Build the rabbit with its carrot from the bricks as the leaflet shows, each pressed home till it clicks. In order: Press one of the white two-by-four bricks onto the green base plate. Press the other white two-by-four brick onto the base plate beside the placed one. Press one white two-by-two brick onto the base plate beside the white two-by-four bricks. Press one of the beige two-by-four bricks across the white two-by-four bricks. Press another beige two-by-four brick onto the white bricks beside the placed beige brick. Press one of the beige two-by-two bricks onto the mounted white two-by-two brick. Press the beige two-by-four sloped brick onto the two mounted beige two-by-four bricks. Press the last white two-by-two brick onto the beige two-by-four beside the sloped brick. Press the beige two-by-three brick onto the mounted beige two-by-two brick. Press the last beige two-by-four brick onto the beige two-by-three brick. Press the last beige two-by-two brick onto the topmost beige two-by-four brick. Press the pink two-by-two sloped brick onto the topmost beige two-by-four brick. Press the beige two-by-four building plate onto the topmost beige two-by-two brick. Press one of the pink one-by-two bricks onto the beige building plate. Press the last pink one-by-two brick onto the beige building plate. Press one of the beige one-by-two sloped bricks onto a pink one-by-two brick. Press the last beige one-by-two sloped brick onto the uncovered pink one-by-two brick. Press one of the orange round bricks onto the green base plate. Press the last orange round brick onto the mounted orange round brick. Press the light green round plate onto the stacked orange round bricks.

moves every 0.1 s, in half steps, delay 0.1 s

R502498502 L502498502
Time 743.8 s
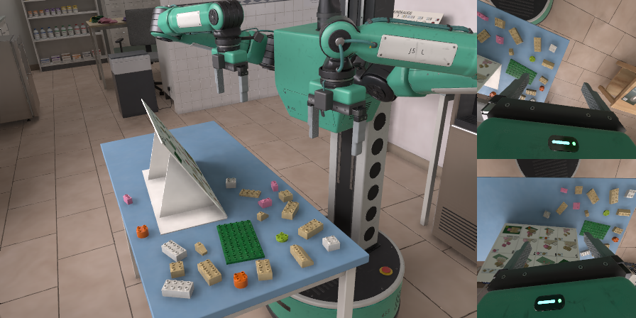C526 R489582525500600500555500416110e438539601 L544586442499600500556500417110e635549432

B499505500
B498517500
R502498500 B496533500
B495547501
B494553501
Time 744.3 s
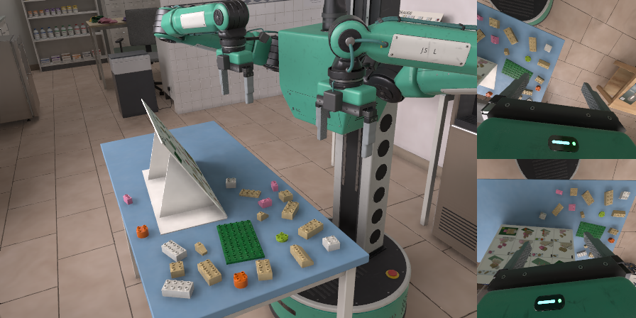C526 R496582516500600500555500416110e446539591 L552586433500600500556500417110e643549422

B494552501
B495544500
L495494509 B496531500
B498514500
hold
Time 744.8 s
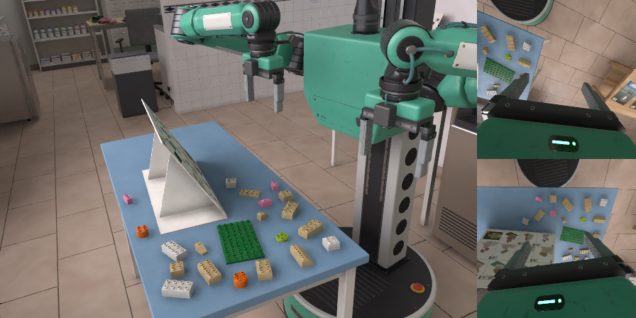C526 R510582499500600500555500417110e459539577 L566586417499600500556501417110e656548407

hold
hold
hold
hold
hold
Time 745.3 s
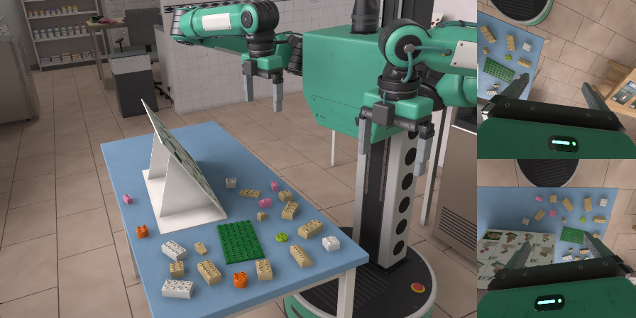C526 R510582500500600500555500417110e459539576 L565586417499600500556501417110e656549407

hold
L485506504500502500460
L471516502500506500460
L449526502500512500460
L431534504500514500468e432480483
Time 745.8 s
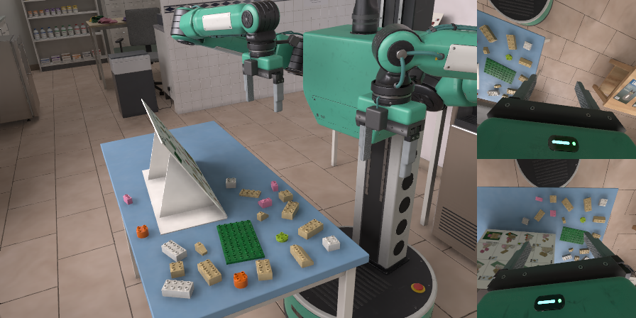C526 R510582500500600500555500417110e459539576 L559590418500600500553501415062e651545406

L408546504500518500500e410476482
L394554504500522502500e393472486
L386558505500524502500e382474490
L386558505498526502500e377482495
L386558505498526502500
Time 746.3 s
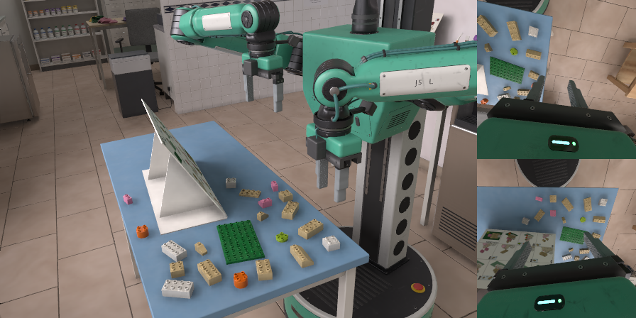C526 R510582500500600500555500417110e459539576 L528606418500600500532500405048e622539403

R502498502 L386558505500524502500
L386558503500524502500
L386558503500524502500e376520515
L386558505500524502500e375526523
L386558505500524502500e380536528
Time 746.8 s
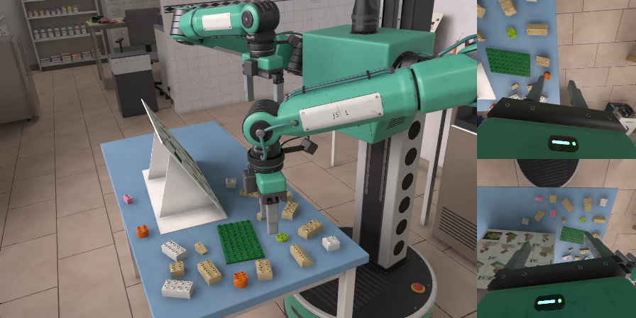C526 R510582500500600500555500417110e459538576 L501620418500600501513501401048e590543406

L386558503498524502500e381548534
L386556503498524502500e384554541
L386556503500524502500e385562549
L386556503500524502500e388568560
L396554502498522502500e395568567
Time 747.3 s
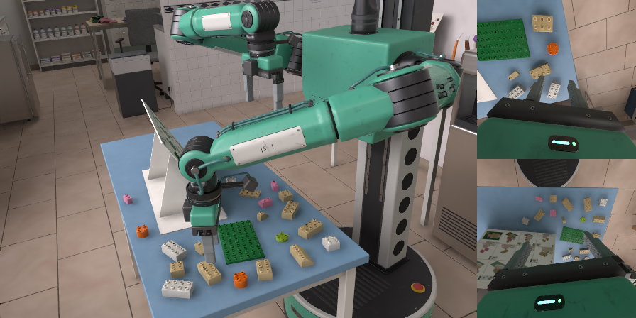C526 R510582500500600500555500417110e459538576 L471636419501600501491501400048e560558418

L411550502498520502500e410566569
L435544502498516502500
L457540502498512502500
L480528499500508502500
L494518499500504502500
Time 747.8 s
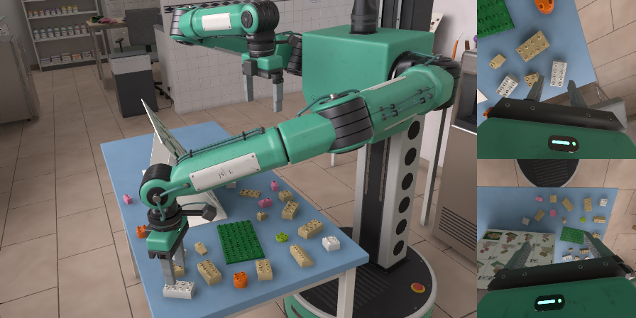C526 R510582500500600500555500417110e459538576 L455648419501600500477500403048e544571431

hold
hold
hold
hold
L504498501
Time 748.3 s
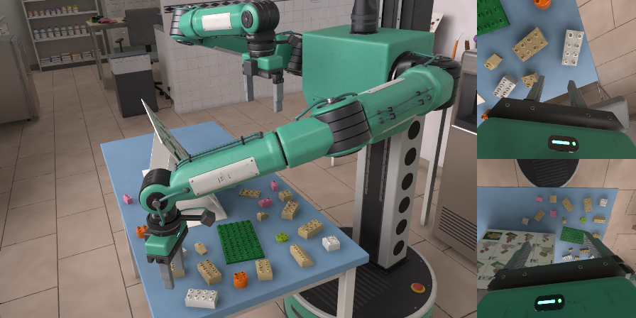C526 R510582500500600500555500417110e459538576 L454649419500600500477500403048e544572431

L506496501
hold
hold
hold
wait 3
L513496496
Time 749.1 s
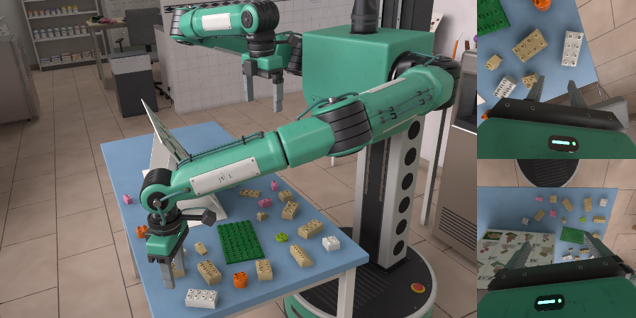C526 R510582500500600500555500417110e459538576 L455649419500600500477500403048e545571430

L526494490500496500500
L542494478500494500500
L553494472500492500500e540486462
L553492472500492500500e542482464
L544492476500494500500e533488473
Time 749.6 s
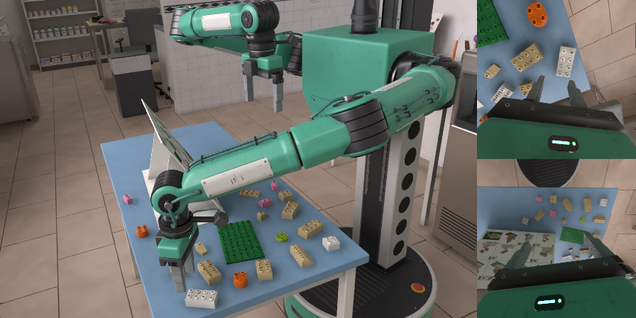C526 R510582500500600500555500417110e459538576 L464648414500600500481500402048e554567421

L529496484
L517498493500498500500
hold
hold
L502498502
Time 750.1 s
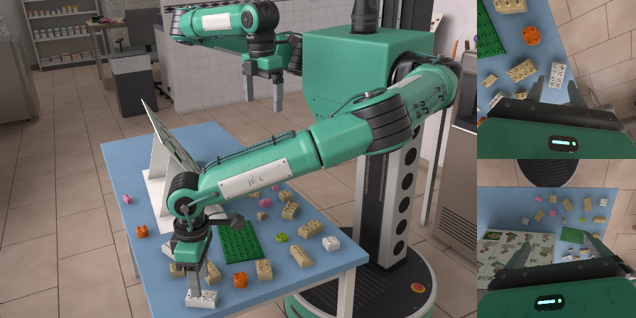C526 R510582500500600500555500417110e459538576 L469648411500600500484500401048e558566418

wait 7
L502498502
hold
hold
L500510502
L500524502
L502532502
L502532500
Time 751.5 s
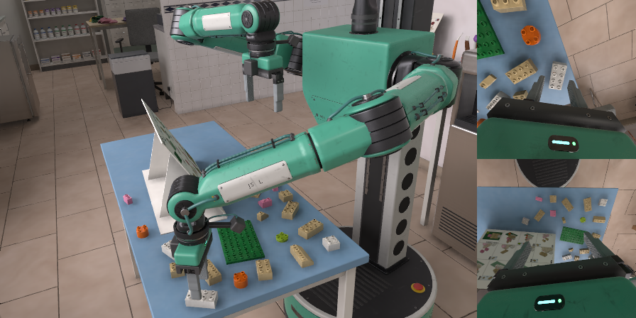C526 R510582500500600500555500417110e459538576 L469652411500600500484500401048e558569418

L502526500
L502518500
L502508502
hold
hold
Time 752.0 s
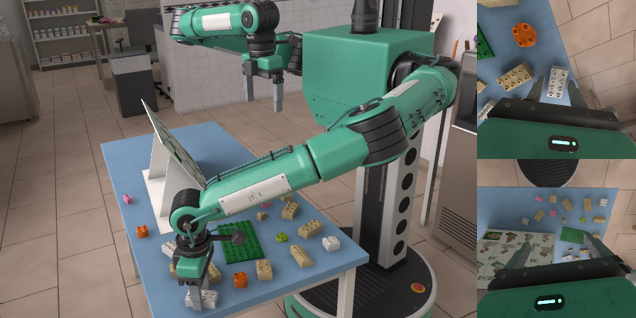C526 R510582500500600500555500417110e459538576 L469657411500600500484500401048e557572419

L502498502500500500460
L502498502500500500460
L502498502500500500460
L502498500500500500490
L502498500500500500490
L502498502500500500490
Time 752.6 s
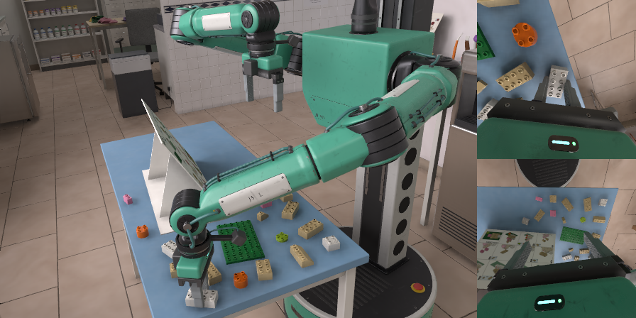C526 R510582500500600500555500417110e459538576 L469657411500600500484500401030e557572419

hold
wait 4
L502484502e493492505
L500466502
L500448502498506500500
L503442509500514500500
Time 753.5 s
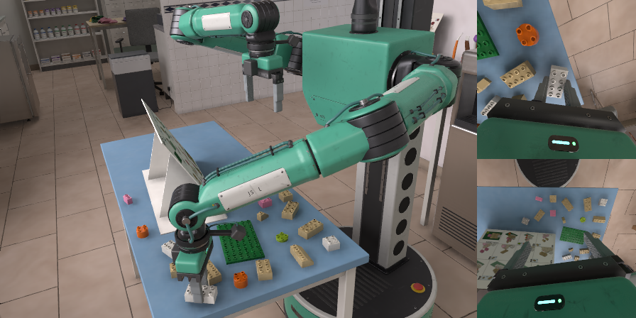C526 R510582500500600500555500417110e459538576 L469651411500600500482500402030e557568418

L509448534500530500500
L517460563500546500500e511468496
L522478592500554500500e506470499
L526490609502556498500
L529496614502556498500
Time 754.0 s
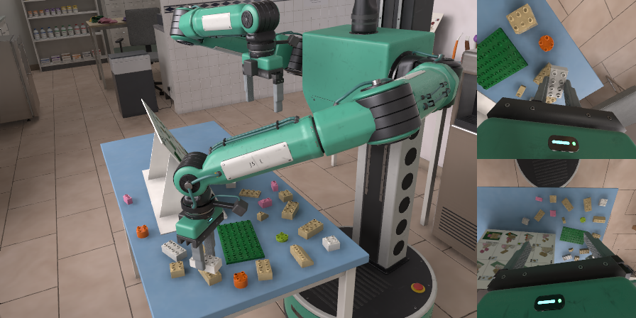C526 R510582500500600500555500417110e459538576 L473643429500600499445500417030e561560417

L529496614500556500500
L527496613500554500500e486490512
L527496613502554500500e479490517
L524498605502556498500e477496519
L522500592502554498500e477500519
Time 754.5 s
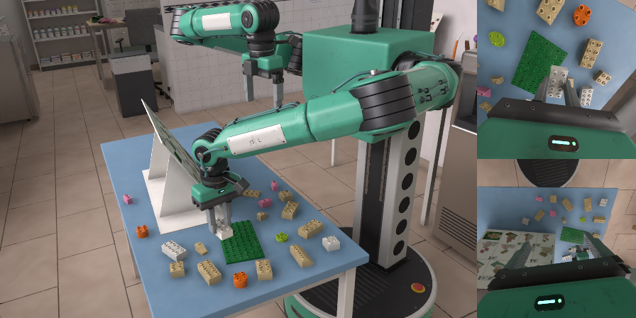C526 R510582500500600500555500417110e459538576 L480643458500600499411500455030e558556420

L518512568500544500500
L513522545500534500500
L507522521502522500500
L503514509502512500500
L502506500
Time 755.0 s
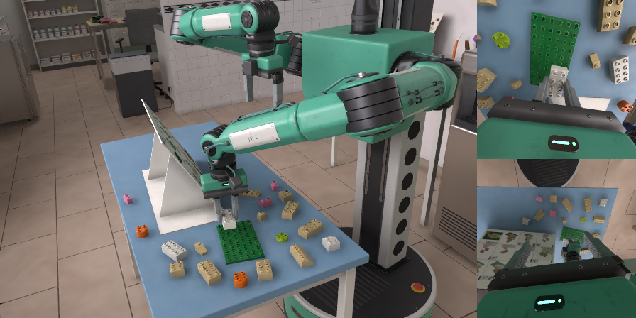C526 R510582500500600500555500417110e459538576 L483647469500600500402500481030e555559422

L502502500
hold
hold
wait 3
L507512497500498500500
L511524496500496500500
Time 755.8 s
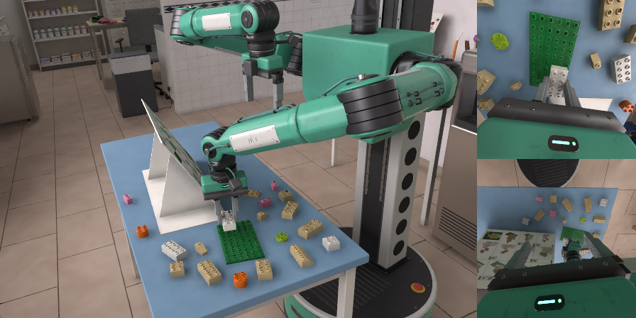C526 R510582500500600500555500417110e459538576 L483650468501600500402501481030e555560421

L509530495
L504526499498498500500
L501518504
L499510508
L499504506
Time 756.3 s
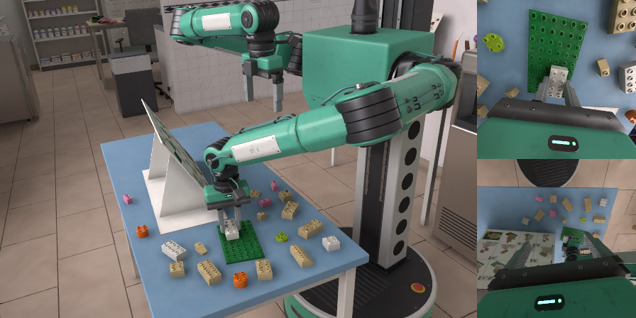C526 R510582500500600500555500417110e459538576 L484655468501600500402501479030e554563422

hold
hold
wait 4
L499508504
L499516504e491508507
L502520502
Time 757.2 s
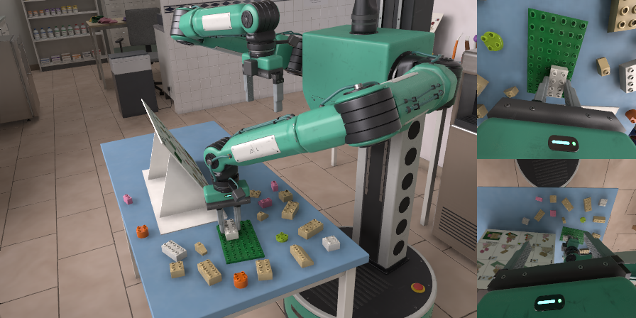C526 R510582500500600500555500417110e459538576 L483655469501600499402501479030e554563422

L502524502
hold
hold
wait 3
L502508502
L502500502500500500511
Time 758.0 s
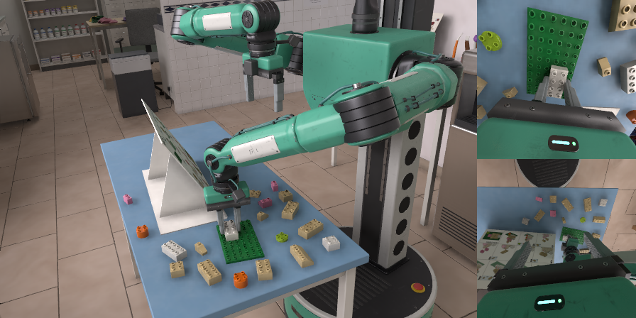C526 R510582500500600500555500417110e459539576 L483656469500600499402500479030e553563422

L502498502
hold
hold
L502494500
L500482500
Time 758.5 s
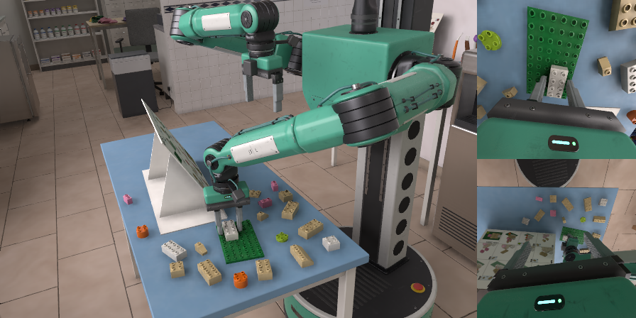C526 R510582500500600500555500417110e459538576 L483656469501600499402500479041e554563422

L500468500
L500450500500506500500
L497442493500516500539e509474497
L485450463500532500500e511478496
L472466431500544500500
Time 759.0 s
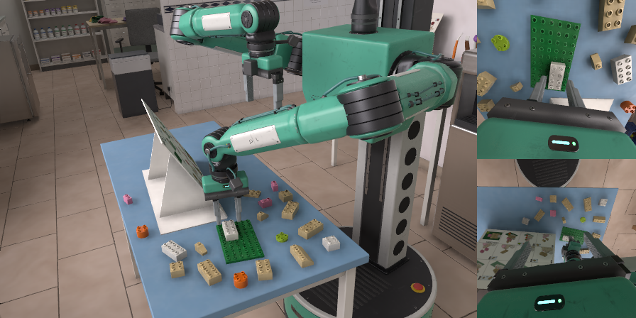C526 R510582500500600500555500417110e459538576 L482644466500600499400500492064e556557421

L460478407500552500500
L450488405502554500500
L426496440500554500500e464530525
L402502481500554500500e433530556
L395506514500556500500
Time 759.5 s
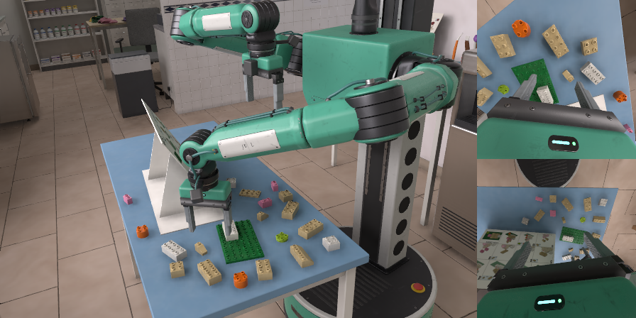C526 R510582500500600500555500417110e459538576 L465641448501600500408501539080e551563424

L407510526500554502500
L432520524500544502500
L457526516500534502500
L480526509500522502500
L495518505498510502500
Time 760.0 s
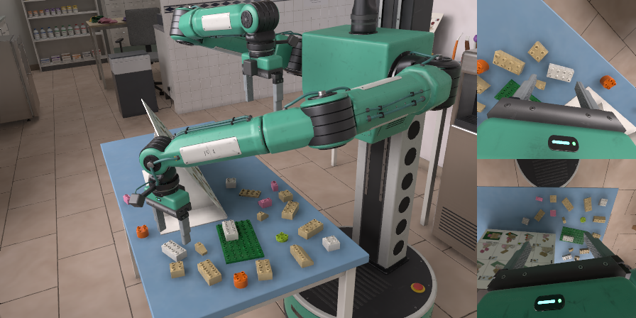C526 R510582500500600500555500417110e459538576 L449646451501600500427500568080e538572438

L502508502498504502500
L502500502
hold
hold
hold
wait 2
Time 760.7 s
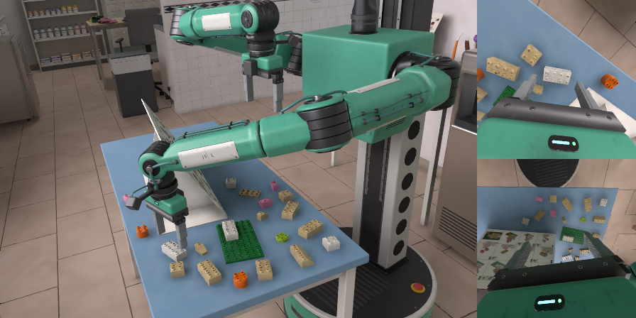C526 R510582500500600500555500417110e459538576 L448648452500600499429501570080e538573438

hold
hold
L502498498
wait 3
L504512503
L502524502
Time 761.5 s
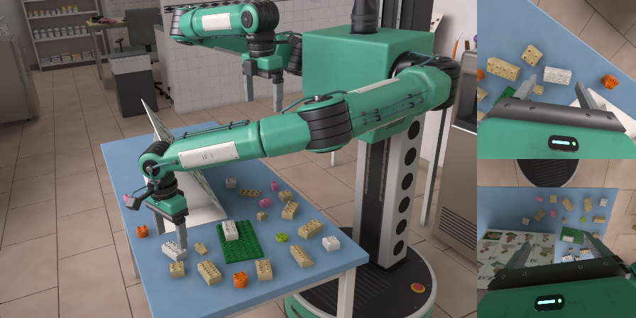C526 R510582500500600500555500417110e459538576 L448649452500600499429501570080e538573438

L502532502e490522513
L502534502e494522511
L502526500e495520509
L504518501e495516507
L502508502e497508508
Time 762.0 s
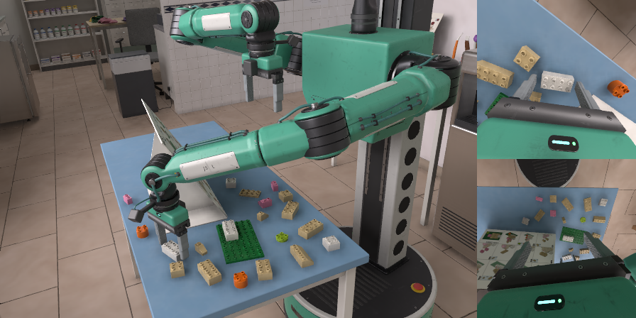C526 R510582500500600500555500417110e459538576 L448657452500600499429501570080e537577440

L502502502
hold
hold
L502498500500500500460
L502498500500500500460
L502498502500500500460
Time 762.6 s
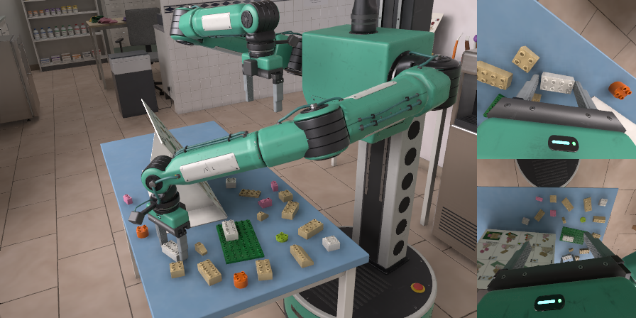C526 R510582500500600500555500417110e459538576 L448657452500600499429501570063e537577440

L504498503500500500490
L504498501500500500490
L502498500500500500490
hold
hold
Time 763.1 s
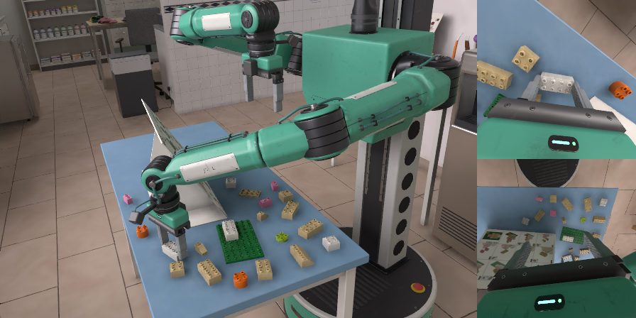C526 R510582500500600500555500417110e459538576 L448657452500600500429501570062e537578440

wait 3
L502484500
L502468500
L502450500500502500500
L508442499500506500500
L531444493500514500500
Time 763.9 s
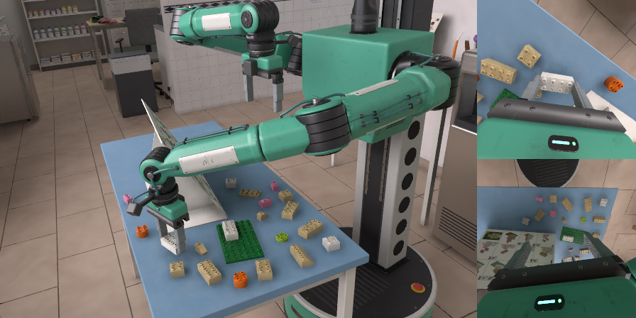C526 R510582500500600500555500417110e459538576 L449648452500600499430501572062e538573438

L563456485500522498500e545462446
L588470479500526500500e565460429
L604482480502526500500e576468425
L610490493502526498500
L607494514502526498500
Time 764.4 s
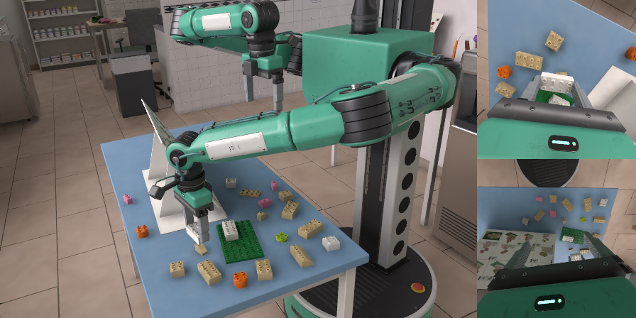C526 R510582500500600500555500417110e459538576 L471641448500600499448500585062e556563420

L589500550500526498500
L573506580500526498500e516492490
L557508590500528498500e500490502
L548508580502526500500
L535516560502522500500
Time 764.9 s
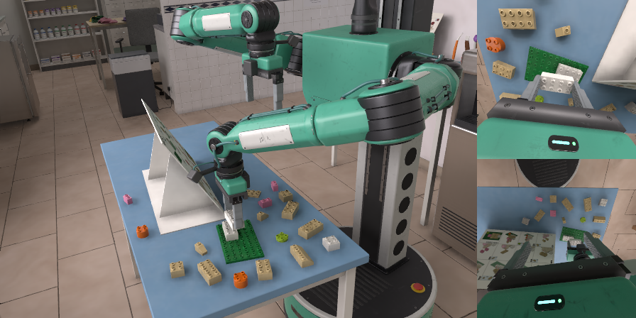C526 R510582500500600500555500417110e459539576 L490643467500600500472500596062e562560416

L525526538500516500500
L511524518500510500500
L505516507500506500500
L502508502
hold
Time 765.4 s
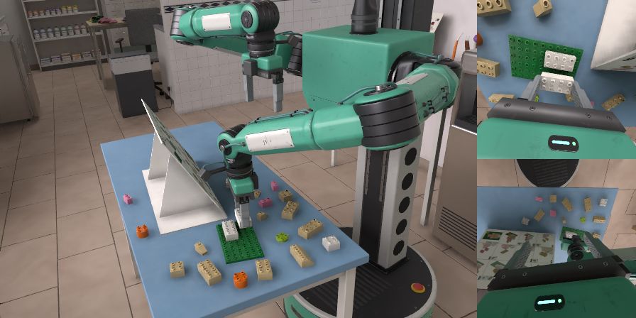C526 R510582500500600500555500417110e459539576 L492648471500600500479500598062e561563416

hold
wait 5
L500510500
L498522500
L500524500
L500518500
